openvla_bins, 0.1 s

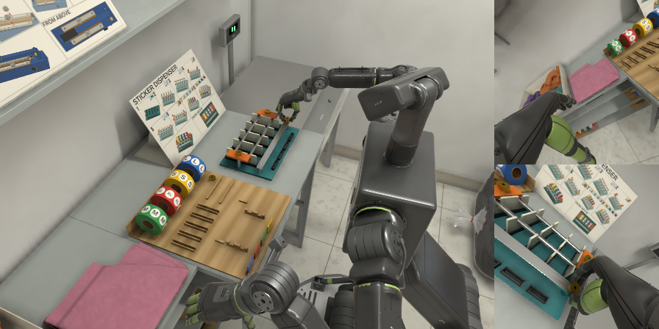R 165 -188 1592, 0 73 68, -94 -22 25, 17, tips 16 32 124, 24 64 125, 6 65 125, -10 41 58, -22 41 52. L -49 309 802, 1 73 68, 95 20 -23, 96, tips 15 12 123, 21 -106 124, 4 -106 125, -13 -107 122, -28 -104 102. Base. Camera 1792, 0 -73 -68

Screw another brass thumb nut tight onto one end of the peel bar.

128 129 128 128 149 147 7 128 128 128 128 128 128 128 128 128 128 128 128 128 128 128 128 128 128 128 128 128 255 128 128 128 128 128 128 128 128 128 128 128 128 128 128 128 128 128 128
